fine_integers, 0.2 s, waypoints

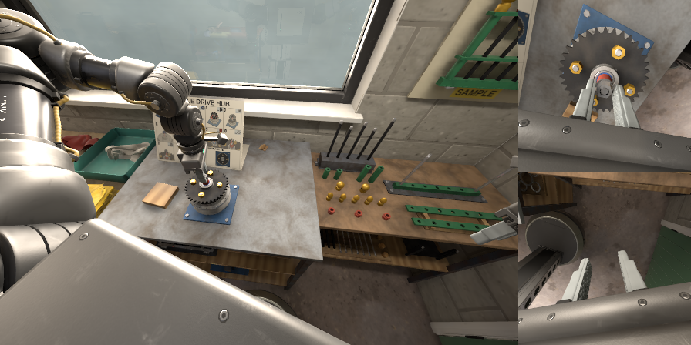R 430 -360 251, 0 0 -100, 54 -84 0, 39. L 395 342 166, 0 0 -100, -89 -45 0, 25. Base. Head 22 49. Camera 122 30 605, 61 25 -75, 38 -92 0
43021,-36010,25073,30102,8894,35,3873,39483,34172,16578,-26753,16426,-49,2516,0,0,0,3906,8516

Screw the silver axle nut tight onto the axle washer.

43038,-36003,25077,30103,8893,34,3873,39466,34196,16573,-29737,10037,-26,2516,1,0,1,3903,8516
